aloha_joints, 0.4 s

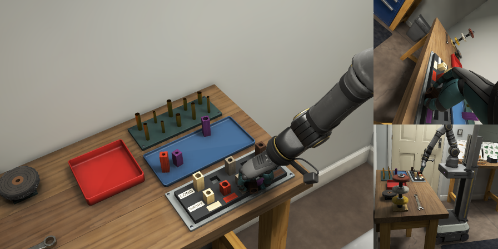R joints 8 17 10 135 88 25 -148, 413 96 858, 18 -8 -98, 43 90 0, 19, tips 13 18 104, 13 61 105, 5 37 63. Torso joints 540. Base. Camera -137 513 1673, 67 -33 -67, -50 -86 -8
[0.134, 0.293, 0.175, 2.356, 1.533, 0.438, -2.591, 0.23, 0.013, 0.018, 0.104, 0.013, 0.061, 0.105, 0.005, 0.037, 0.063, 0.540, 0.000, 0.000, 0.000]

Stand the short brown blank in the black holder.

[0.134, 0.300, 0.176, 2.355, 1.544, 0.437, -2.604, 0.16, 0.013, 0.023, 0.104, 0.013, 0.056, 0.105, 0.006, 0.036, 0.063, 0.540, 0.000, 0.000, 0.000]
